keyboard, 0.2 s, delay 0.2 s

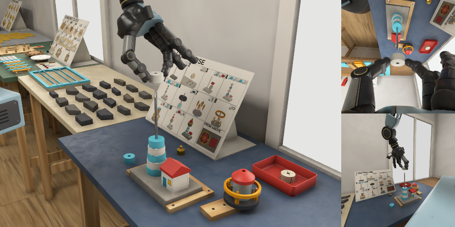R -41 253 940, 32 88 -36, 79 -4 61, 36, tips 0 -32 176, 30 110 167, 0 27 178, -30 111 168. Camera 576, 0 37 93, 100 0 0

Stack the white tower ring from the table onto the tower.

> x15
